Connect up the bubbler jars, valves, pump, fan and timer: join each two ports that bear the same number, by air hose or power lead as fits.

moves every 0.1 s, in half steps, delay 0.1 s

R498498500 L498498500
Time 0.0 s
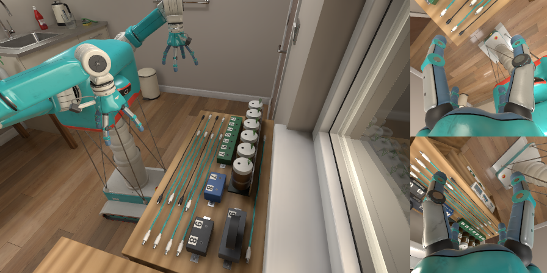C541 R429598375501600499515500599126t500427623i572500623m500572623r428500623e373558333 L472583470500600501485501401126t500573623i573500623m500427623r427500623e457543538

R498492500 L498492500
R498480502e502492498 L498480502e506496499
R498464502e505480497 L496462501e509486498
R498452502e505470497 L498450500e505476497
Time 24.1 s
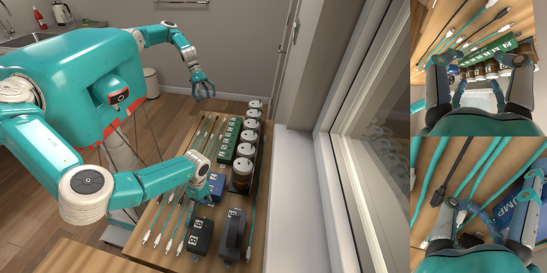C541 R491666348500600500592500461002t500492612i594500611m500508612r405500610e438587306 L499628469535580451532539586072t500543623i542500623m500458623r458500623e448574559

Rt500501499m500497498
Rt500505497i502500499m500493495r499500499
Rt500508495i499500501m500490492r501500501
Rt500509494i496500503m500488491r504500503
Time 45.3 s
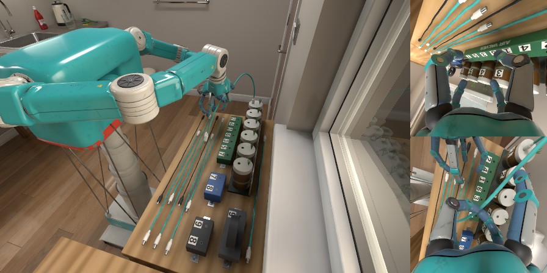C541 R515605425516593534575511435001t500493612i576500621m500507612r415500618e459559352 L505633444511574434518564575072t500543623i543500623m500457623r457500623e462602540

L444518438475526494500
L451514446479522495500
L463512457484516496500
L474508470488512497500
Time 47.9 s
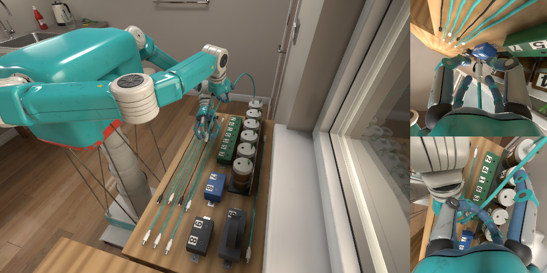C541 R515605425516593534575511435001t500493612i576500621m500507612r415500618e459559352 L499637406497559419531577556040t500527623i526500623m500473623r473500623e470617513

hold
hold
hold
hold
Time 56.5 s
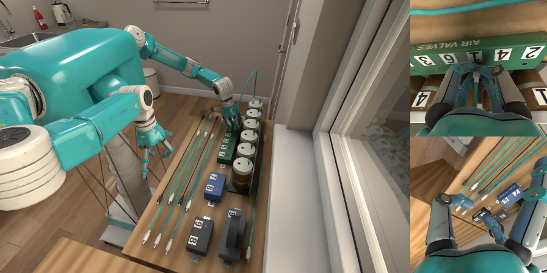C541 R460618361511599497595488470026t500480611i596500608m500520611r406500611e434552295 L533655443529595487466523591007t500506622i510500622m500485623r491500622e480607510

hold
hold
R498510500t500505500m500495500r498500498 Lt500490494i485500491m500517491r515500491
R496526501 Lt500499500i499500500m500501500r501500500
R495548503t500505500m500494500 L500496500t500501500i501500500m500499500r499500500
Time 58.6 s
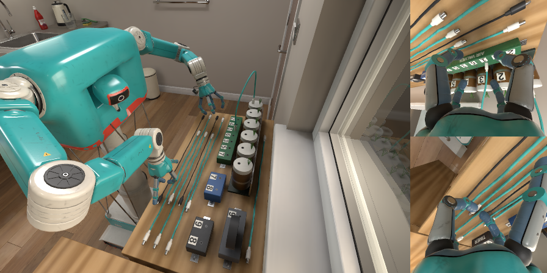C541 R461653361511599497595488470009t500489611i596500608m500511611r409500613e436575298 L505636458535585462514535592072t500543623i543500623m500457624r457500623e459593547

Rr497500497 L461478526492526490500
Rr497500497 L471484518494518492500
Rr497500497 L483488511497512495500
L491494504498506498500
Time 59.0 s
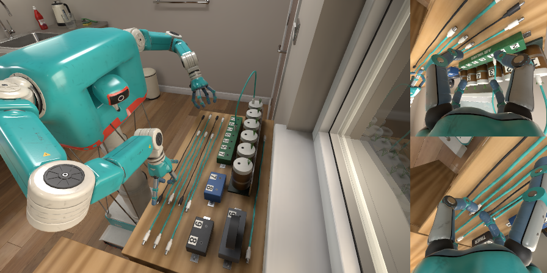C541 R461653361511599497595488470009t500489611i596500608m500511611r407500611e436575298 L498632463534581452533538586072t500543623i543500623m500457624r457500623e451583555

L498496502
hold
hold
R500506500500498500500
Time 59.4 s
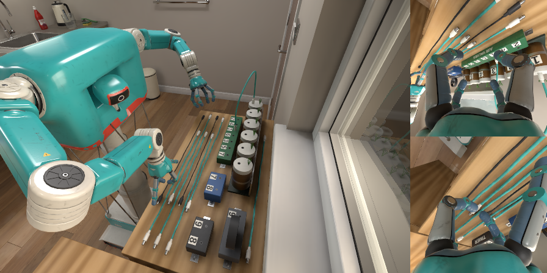C541 R461653361511599497595488470009t500489611i596500608m500511611r407500611e436575298 L497631463533580451534538586072t500543623i543500623m500457624r457500623e451583555

R500514500500494500500
R502526500500488500500
R502534498500484498500
R502534498500484498500
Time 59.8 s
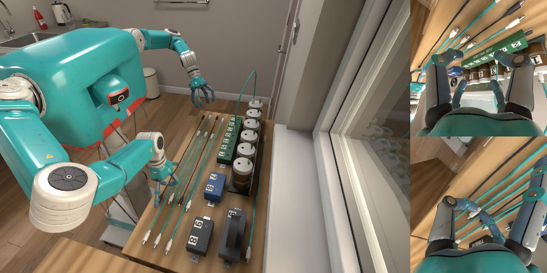C541 R461659361512599498597488477009t500489611i596500608m500511611r407500611e436578299 L498632463533580451534538586072t500543623i543500623m500457624r457500623e451583555

R502532498500488500500
R502524500500492500500
R502518500
R500512500
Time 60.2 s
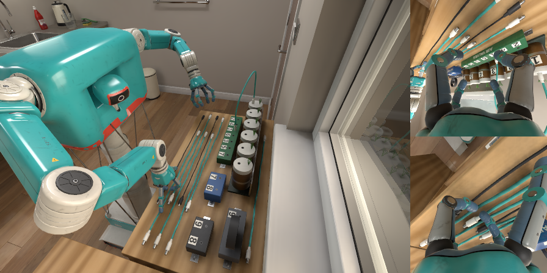C541 R462665360512599499598488484009t500489611i596500608m500511611r407500611e435581300 L498632463533580451534538586072t500543623i543500623m500457624r457500623e451583555

R498508500
R498504500
hold
hold
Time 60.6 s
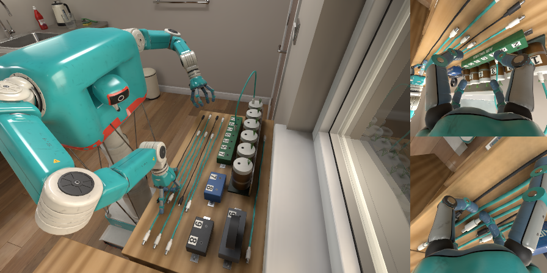C541 R462666360512599499598488484008t500489610i596500608m500511611r407500611e435582300 L497631463533580451534538586072t500543623i543500623m500457624r457500623e451583555

hold
Rt500499501
Rt500504501m500496501
R502500498
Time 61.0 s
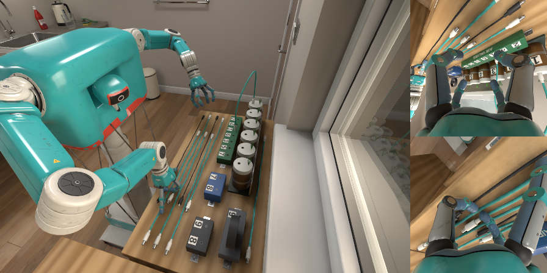C541 R462666360512599499598488484007t500490611i596500608m500510611r407500611e435582300 L497632463533580451534538586072t500543623i543500623m500457624r457500623e451583555

R504502499t500504501m500495500
R507502497t500505500m500494499
Rt500501500m500494500
R504502499t500502499m500497498
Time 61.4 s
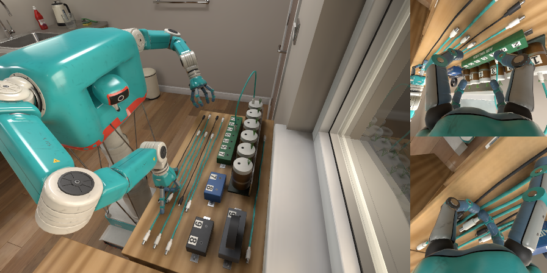C541 R463666360512599499598488484001t500493612i596500608m500507613r407500611e435582300 L497631463534580451534538586072t500543623i543500623m500457624r457500623e451583555

Rt500505496i497500502m500492494r499500499
R502500498t500509494i495500504m500489491r502500501
R502492498t500509494i495500504m500487490r504500504
R500484498i495500504r505500504
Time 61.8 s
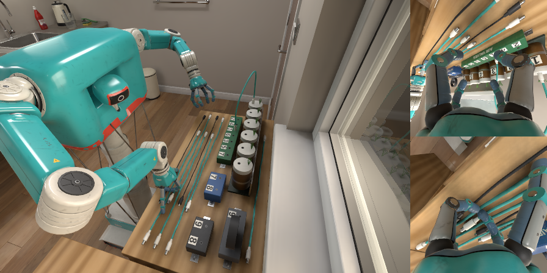C541 R463665360512599499598488484001t500493612i592500611m500507612r410500614e436582300 L497632463533580451534538586072t500543623i543500623m500457624r457500623e451583555

R500476500i495500504r504500503
R500466500i494500504e507472497
R500464500i494500504r503500502e505474497 L498498502
R500472502i494500504
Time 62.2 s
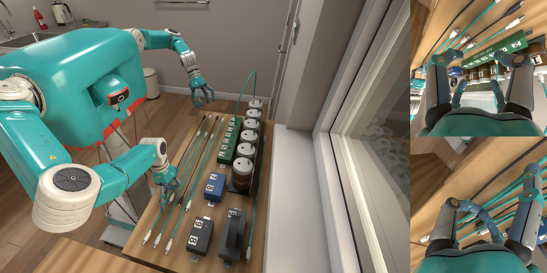C541 R463659360512599498598488484000t500493612i586500616m500507613r414500617e436577299 L497632463533580451534538586072t500543623i543500623m500457624r457500623e451583555

R500482500i494500503
Ri494500503r501500501
R498496500i494500503r502500501
Rr501500501
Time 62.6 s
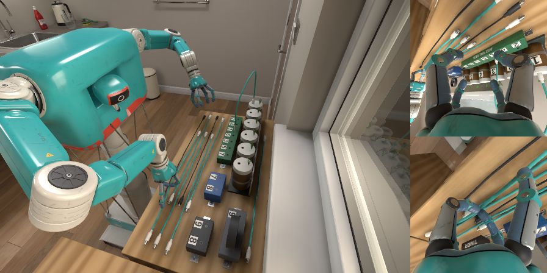C541 R463657360512599499598488484000t500493612i579500620m500507613r416500618e436576299 L497632463533580451534538586072t500543623i543500623m500457624r457500623e451583555

Ri496500502
Rr498500498
hold
hold
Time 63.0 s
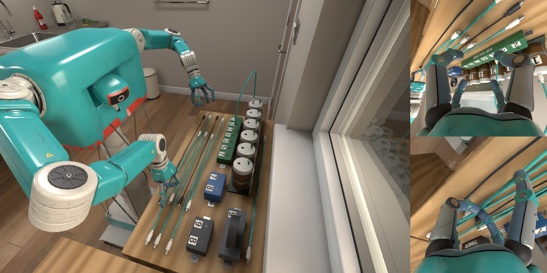C541 R463657360512599499598488484000t500493612i576500622m500507613r419500620e436576299 L497632463533580451534538586072t500543623i543500623m500457624r457500623e451583555

hold
hold
hold
hold
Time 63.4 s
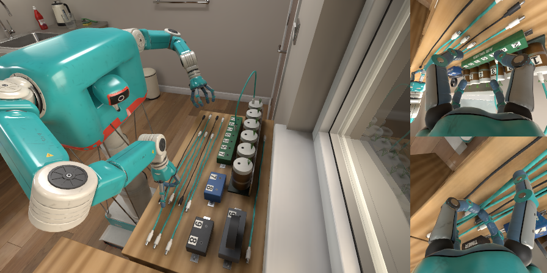C541 R463657360512599499598488483000t500493612i575500622m500507613r420500620e436576299 L497632463533580451534538586072t500543623i543500623m500457624r457500623e451583555

hold
R500490502
R500482502
R500472500
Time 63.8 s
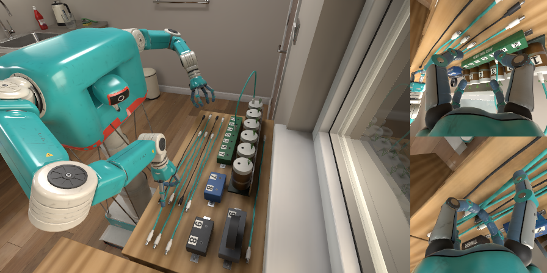C541 R463656360512599499598488484000t500493612i575500622m500507613r420500620e436575298 L497632463533580451534538586072t500543623i543500623m500457624r457500623e451583555

R500466500
R500456500
R500446500
R500434500
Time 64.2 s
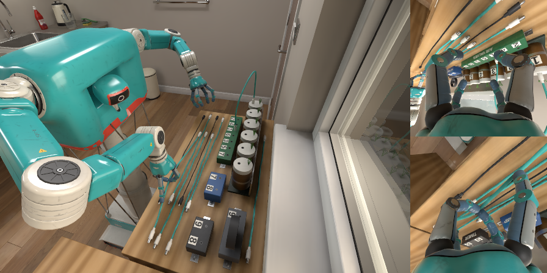C541 R463647360512599498598488483000t500493612i575500622m500507613r420500620e436570297 L497632463533580451534538586072t500543623i543500623m500457624r457500623e451583555

R500424500e499446494
R500414500
R500406500
R500400500
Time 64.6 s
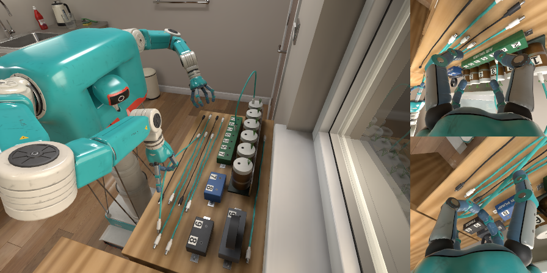C541 R463630360512599498598488483000t500493612i575500622m500507613r420500620e435558295 L497632463533580451534538586072t500543623i543500623m500457624r457500623e451583555

R502398502
R504400509500502502500
R507404516502504502500e499442512
R513410525502504500500e506446520
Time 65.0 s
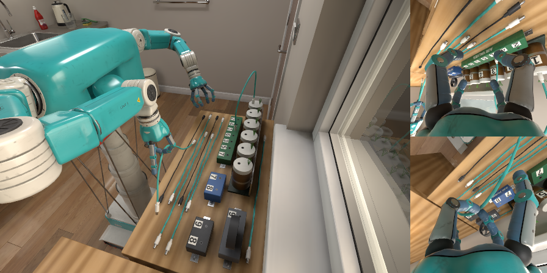C541 R464609362512599499598488482000t500493612i575500622m500507613r420500620e434545296 L497632463533580451534538586072t500543623i543500623m500457624r457500623e451583555

R515414532502506500500e511454525
R520422539503508503500e517460533
R522426546503508503500
R527432555506510501500
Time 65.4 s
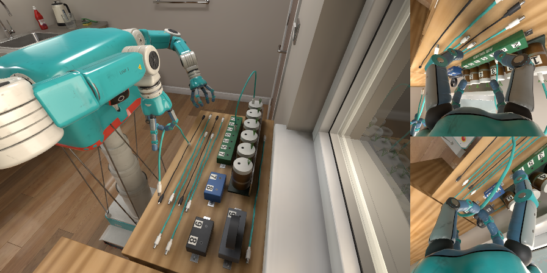C541 R468592370511599500597490477000t500493612i575500622m500507613r420500620e437535303 L497632463534580451534538586072t500543623i543500623m500457624r457500623e451583555

R531438564506512501500
R535446571506514501500
R538450578506516501500
R539452581508516502500
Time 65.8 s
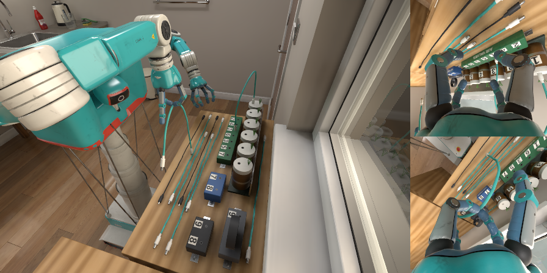C541 R476580385510599503594492467000t500493612i575500622m500507613r420500620e444530317 L497632463533580451534538586072t500543623i543500623m500457624r457500623e451583555

R539454583508516502500
R537458580506516501500
R536460578506514501500
R534462569506514501500
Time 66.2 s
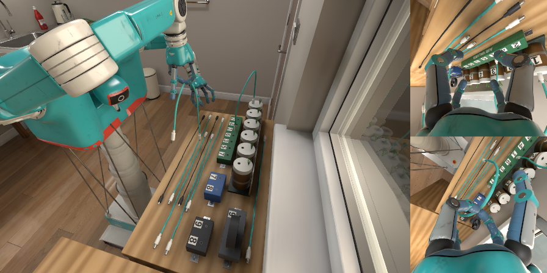C541 R485571403509599507590496456000t500493612i575500622m500507613r420500620e450527334 L497632463533580451534538586072t500543623i543500623m500457624r457500623e451583555

R529466562506512501500
R525472553506510501500e503486560
R520476546504508501500e500488553
R516478536502508498500
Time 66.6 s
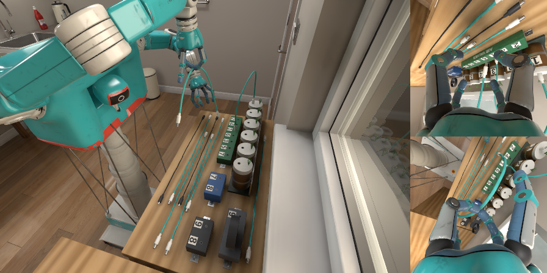C541 R491565415508599510586499448000t500493612i575500622m500507613r420500620e451525347 L497632463533580451534538586072t500543623i543500623m500457624r457500623e451583555

R514482530502506498500
R510486521502504500500
R507490516502502500500
hold
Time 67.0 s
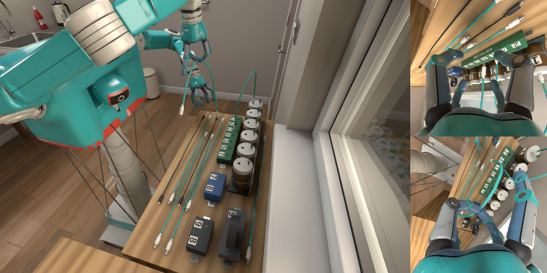C541 R493562420508599511584499446000t500493612i575500622m500507613r420500620e451524354 L497632463533580451534538586072t500543623i543500623m500457624r457500623e451583555

R500496502
hold
hold
hold
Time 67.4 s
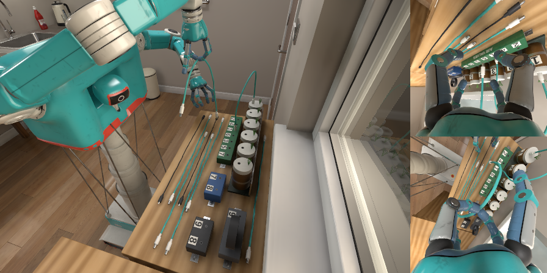C541 R493562420508599512584499446000t500493612i575500622m500507613r420500620e451524354 L497632463533580451534538586072t500543623i543500623m500457624r457500623e451583555

hold
L505500495t500496500i496500500m500504500r504500500
L515504487500500498500t500488500i488500500m500512500r512500500
L525506479499500496500t500488500i488500500m500512500r512500500
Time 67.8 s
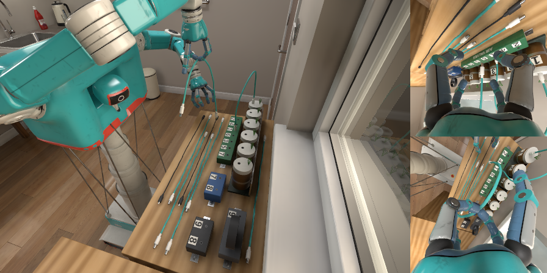C541 R493562420508599512584499446000t500493612i575500622m500507613r420500620e451524354 L499632462534580451534538586064t500538623i539500623m500461624r461500623e452585554

L531508470t500489500i488500500m500512500r512500500
L533510464498500498500t500494499i491500498m500509498r509500498
L530510460t500498500i497500500m500504500r503500500
L526510459500500498500t500494498i491500497m500509497r508500497
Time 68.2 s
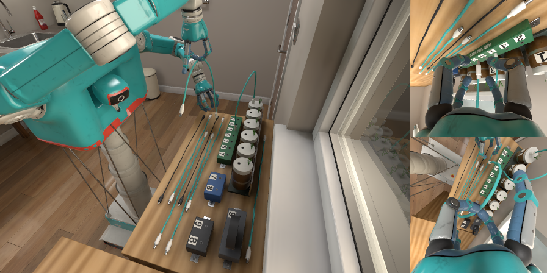C541 R493562420508599511584499446000t500493612i575500622m500507613r420500620e451524354 L506635454535579450535538585042t500528623i527500623m500473623r473500622e459593547

L523508460t500486495i481500492m500520492r519500493
L517506469t500497499i495500499m500505498r504500499
L511502480t500505502i507500503m500493503r494500503
L504500491
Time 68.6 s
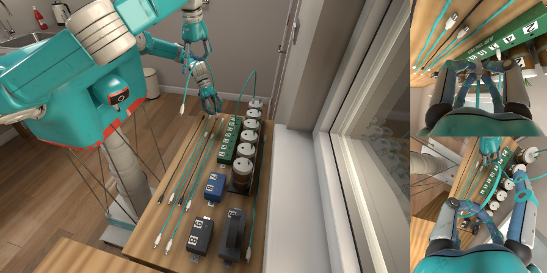C541 R493562420508599512584499446000t500493612i575500622m500507613r420500620e451524354 L510637448536579450535538586028t500522621i519500621m500481620r480500621e464599541

hold
Lr497500501
hold
L498498500t500497500i496500500m500504500r504500500
L500500498t500496500m500505500r505500500
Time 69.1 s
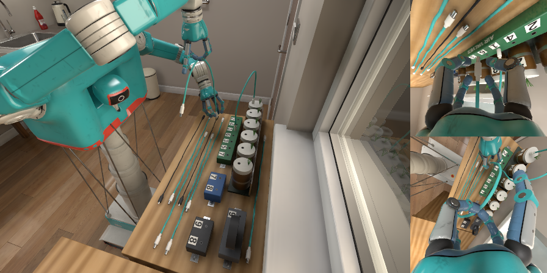C541 R493562420508599512584499446000t500493612i575500622m500507613r419500620e451524354 L511637447536579450535538586038t500526623i526500623m500474623r474500623e464599540

L501500496t500496500i495500500m500505500r505500500
Lt500496500i495500500m500506500r505500500
L498498498t500496500i495500500m500506500r505500500
L498498500t500496500i495500500m500506500r505500500
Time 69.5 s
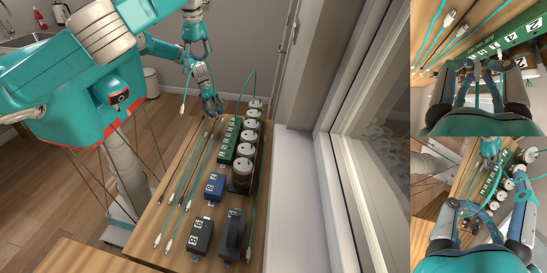C541 R493562420508599512584499446000t500493612i575500622m500507613r419500620e451524354 L511637446536579450535538586026t500520623i520500623m500481624r480500623e464599539

Lt500496501i495500500m500506500r505500500
Lt500496501i495500500m500506500r505500500
Lt500495500i495500500m500506500r506500500
Lt500494500i495500500m500506500r506500500
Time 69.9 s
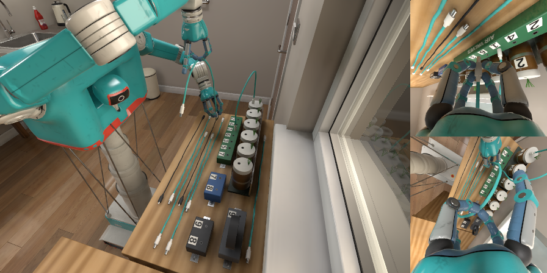C541 R493562420508599512584499446000t500493612i575500622m500507613r419500620e451524354 L511637446536579450535538586015t500515624i514500623m500487624r486500624e464599539

Lt500494500i495500500m500507500r506500500
Lt500496498i494500497m500507496r506500497
Lt500488492i482500489m500519487r518500489
Lt500480486i472500479m500528477r527500479
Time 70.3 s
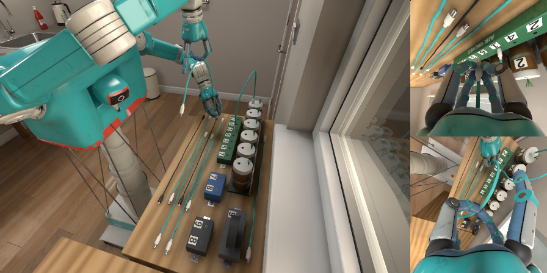C541 R493562420508599512584499446000t500493612i575500622m500507613r419500620e451524354 L511637447536579450535538586009t500513624i512500623m500491623r490500623e464599540

Lt500478485i470500477m500529476r528500478
Li471500478m500528478
Lm500527479r526500481
hold
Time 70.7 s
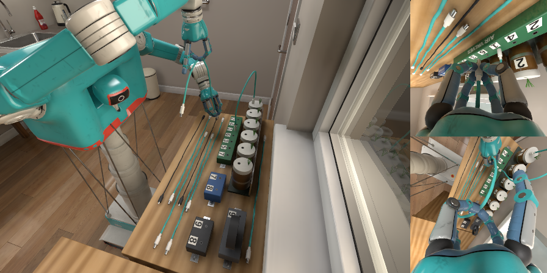C541 R493562420508599512584499446000t500493612i575500622m500507613r419500620e451524354 L511637447536579450535538586007t500512623i511500623m500492622r491500622e464599540

hold
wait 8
R502504502502502500500 L503496503502498502500i471501477m501527479r525501481
R507512504504502499500 L509494506502494502500i471501477m501527480r525501481
R513522505507504497500 L516490510503488505500i471501477m501527480r525501481
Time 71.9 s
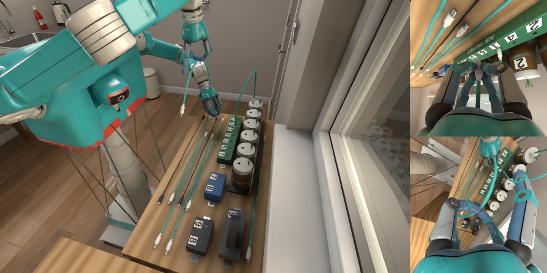C541 R494563420508599512583500445000t500493612i575500622m500507613r419500620e452525354 L511637447536580451534538586007t500512623i511500622m500492622r491500622e465599539

R517532508509504498500 L521488515504484509500i471501477m501527480r525501481
R524544510511506498500 L531486519506478512500i471501478m501527480r525501482
R532554513513508497500 L538488523507472514500i471501478m502527480r525501482
R536560514515508497500 L543490526509470514500i471501477m502527480r525501481
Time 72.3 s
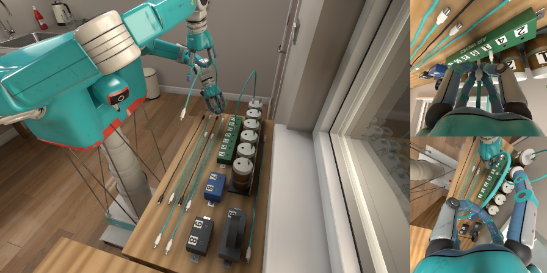C541 R499571422510598519581503442000t500493612i575500622m500507613r419500620e455532353 L517635451536584459519536591007t500512623i511500622m500492622r491500622e468597537

R536564514517508496500 L545494527509470514500i471501477m502527480r525501482
R536566514517508496500 L545498527509468516500t501479485i471501477m502527480r525501482
R536566514517508496500e511544496 L545502527509468516500i471501477m502527480r525501482
R534562514515508497500 L543508526509470516500i471501477m502527480r525501482
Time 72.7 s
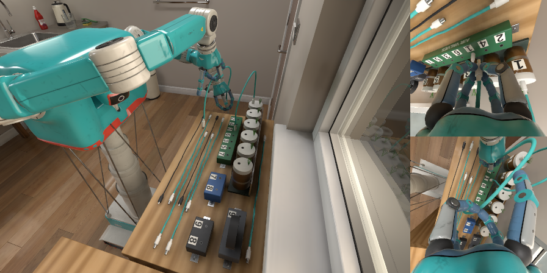C541 R507586425514594530578508438000t500493612i576500622m500507613r419500620e457543351 L527635457534590473493531595007t500512622i511500622m500492622r491500622e474596532

R532558513515508497500 L539512525507472514500i471501477m502527480r525502482
R526548512513508497500 L536516521508474512500i471501477m502527480r525502482
R521538509511506498500 L531522515506480510500i471502477m502527480r525502482
R515526507507504497500 L525526508505486505500i471502477m502527480r525502482
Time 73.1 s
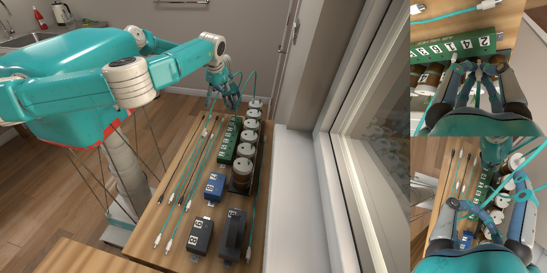C541 R514597428518590539575514435000t500493612i576500622m500507613r419500620e459551352 L536639462528595484471525592007t500512622i511500622m500492622r491500622e478596527

R509516506 L520528504503492503500i471502477m502527480r525502482
R502506502 L512526501502496500500i471502477m502527480r525502482
R498500500502500500500 L506522499t501479485i470502477m502527480r525502482
L503516497t501479485i470502477m503526480r525502482
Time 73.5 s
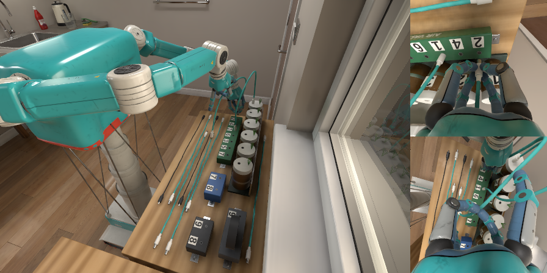C541 R516601429519589541574514434000t500493612i576500622m500507613r418500620e459554352 L540646463527595487465522591007t500512622i511500622m500492622r491500622e479598524

L502510498t501479485i470502476m503526480r525502482
Lt501479485i470502476m503526480r525502482
Lt501479485i470502476m503526480r525502482
L498496500t501479486i470502477m503526481r525502483
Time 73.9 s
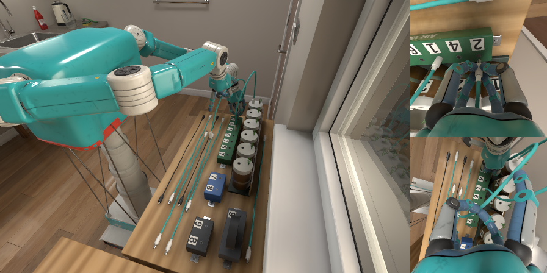C541 R516601429519589542574515435000t500493612i576500622m500507613r418500620e459554352 L541648462527595487465522591007t500512622i511500622m500492622r491500622e479599523

Lt501479486i470502477m503526481r524502483
Lt501479485i470502476m503526480r524502482
Lt501479485i470502476m503526480r524502482
Lt501479485i470502476m503526480r524502482
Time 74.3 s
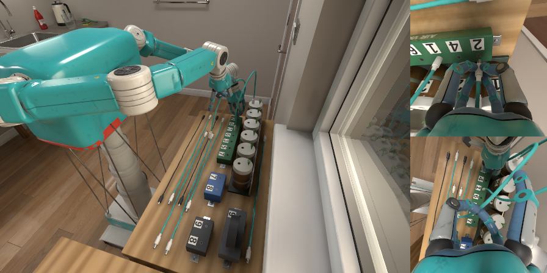C541 R516601429519589542574515435000t500493612i576500622m500507613r418500619e459554352 L541648462527595487465522591007t500512622i511500622m500492622r491500622e479599523

L498498500t501479486i470502477m503526481r524502483
L498502500t501479485i470502476m503526481r524502483
L498506500t501478485i470502476m503526481r524502483
L498510500t501478485i470502476m503526481r524502483
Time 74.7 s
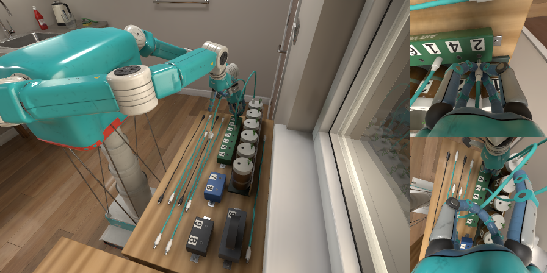C541 R516601429519589542574515435000t500493612i576500622m500507613r418500619e459554352 L541649462527595487465522591007t500512622i511500622m500492622r491500622e478599523

L498512500t501479486i470502476m503526481r524502483
L498512500t501479486i470502476m503526481r524502483
L498510500t501479485i470502476m503526481r524502483
L498508502t501478485i470502476m503526481r524502483
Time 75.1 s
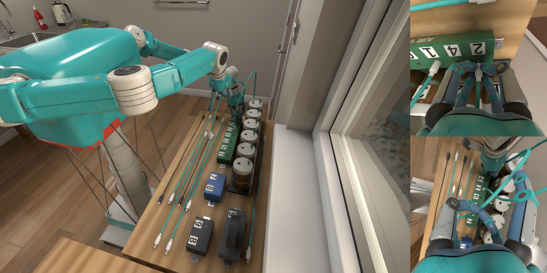C541 R516601429519589542574515435000t500493612i575500622m500507613r418500619e459554352 L541652462527595487465522591007t500512622i511500622m500492622r491500622e478601522

L498506502t501479486i470502476m503526481r524502484
L498504500t501479486i470502476m503526481r524502484
Lt501479486i470502476m503526481r524502484
Lt501479485i470502476m503526481r524502483
